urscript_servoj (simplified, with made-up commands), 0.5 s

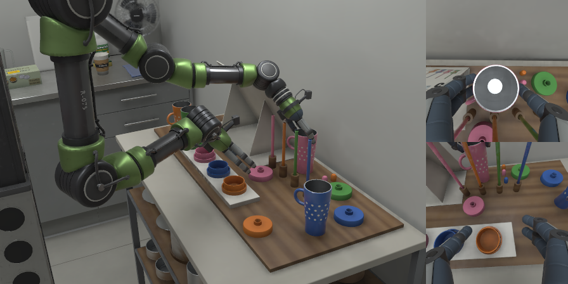R joints -21 -10 109 32 -53 87, 518 -35 1043, 64 1 -77, 0 -100 0, 86, tips 0 -52 145, 12 51 146, -12 51 147. L joints -12 39 45 44 -58 70, 778 16 1045, 50 -5 -87, -9 -100 0, 64, tips 0 40 145, 12 -41 147, -12 -42 146. Torso joints 837. Base. Camera -38 -1155 1698, 35 83 -43, 91 -40 -4
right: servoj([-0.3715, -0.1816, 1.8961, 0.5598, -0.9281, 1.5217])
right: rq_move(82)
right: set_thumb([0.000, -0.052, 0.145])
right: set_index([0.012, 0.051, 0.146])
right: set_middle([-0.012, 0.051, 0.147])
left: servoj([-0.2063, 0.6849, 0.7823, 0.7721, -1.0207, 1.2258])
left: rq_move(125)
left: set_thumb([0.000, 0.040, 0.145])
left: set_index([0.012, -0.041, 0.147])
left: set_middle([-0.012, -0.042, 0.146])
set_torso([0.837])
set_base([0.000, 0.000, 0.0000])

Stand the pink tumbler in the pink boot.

right: servoj([-0.3717, -0.1884, 1.9335, 0.4861, -0.9970, 1.3955])
right: rq_move(70)
right: set_thumb([0.000, -0.055, 0.145])
right: set_index([0.012, 0.054, 0.146])
right: set_middle([-0.012, 0.054, 0.147])
left: servoj([-0.2064, 0.6539, 0.9545, 0.7196, -1.1246, 1.3349])
left: rq_move(156)
left: set_thumb([0.000, 0.017, 0.140])
left: set_index([0.012, -0.022, 0.144])
left: set_middle([-0.012, -0.022, 0.143])
